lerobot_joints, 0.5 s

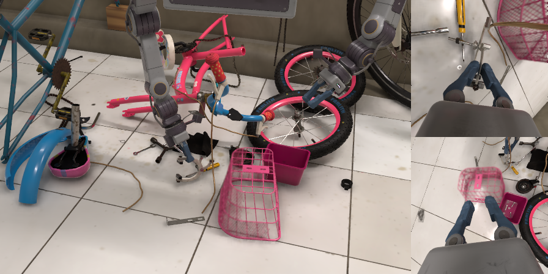R joints 90 47 -6 121 -15 -15 15, 71 -221 340, -34 65 -68, 91 41 -6, 20. L joints 30 14 32 51 -11 -7 89, 86 125 82, -20 -45 -87, -80 -44 42, 2. Torso joints 63. Base. Camera -1080 -138 952, 82 15 -55, 19 -98 2
{"right_j1.pos": 90.5, "right_j2.pos": 47.4, "right_j3.pos": -6.0, "right_j4.pos": 121.4, "right_j5.pos": -15.4, "right_j6.pos": -15.2, "right_j7.pos": 15.4, "right_grip.pos": 28, "left_j1.pos": 30.5, "left_j2.pos": 13.7, "left_j3.pos": 31.7, "left_j4.pos": 50.8, "left_j5.pos": -10.5, "left_j6.pos": -7.1, "left_j7.pos": 89.1, "left_grip.pos": 3, "t1.pos": 62.9, "forward.pos": 0.0, "left.pos": 0.0, "turn_left.pos": 0.0}

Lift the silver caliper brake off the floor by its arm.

{"right_j1.pos": 90.9, "right_j2.pos": 50.1, "right_j3.pos": -3.8, "right_j4.pos": 121.5, "right_j5.pos": -11.4, "right_j6.pos": -15.3, "right_j7.pos": 39.4, "right_grip.pos": 28, "left_j1.pos": 42.5, "left_j2.pos": 30.0, "left_j3.pos": 20.8, "left_j4.pos": 80.4, "left_j5.pos": -23.5, "left_j6.pos": 4.0, "left_j7.pos": 69.6, "left_grip.pos": 0, "t1.pos": 63.0, "forward.pos": -0.2, "left.pos": 0.2, "turn_left.pos": 0.0}
